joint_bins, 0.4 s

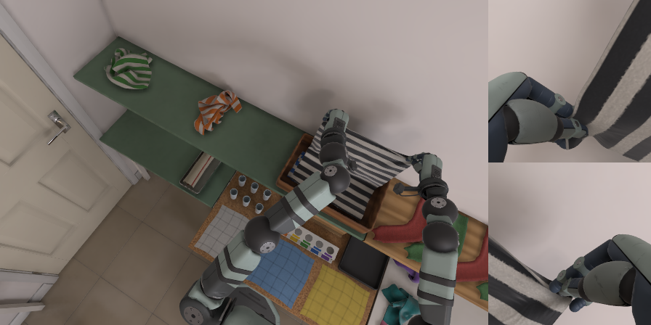R joints 137 16 66 51 44 -11 -38, 702 -113 723, 50 30 -81, 86 -2 51, 0, tips 10 43 103, 18 39 104, 2 46 109, -11 38 102. L joints 136 -6 51 29 62 -8 -53, 702 139 718, 48 29 -83, -86 -1 -51, 0, tips 11 -37 105, 18 -43 106, 4 -43 106, -10 -38 102. Torso joints 838. Base. Camera 133 167 1431, 39 17 -91, 50 -86 6

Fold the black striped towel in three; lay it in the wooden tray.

131 123 123 118 148 94 121 0 128 128 128 128 128 128 128 128 128 128 128 128 125 118 118 105 149 90 111 0 128 128 128 128 128 128 128 128 128 128 128 128 129 128 128 128
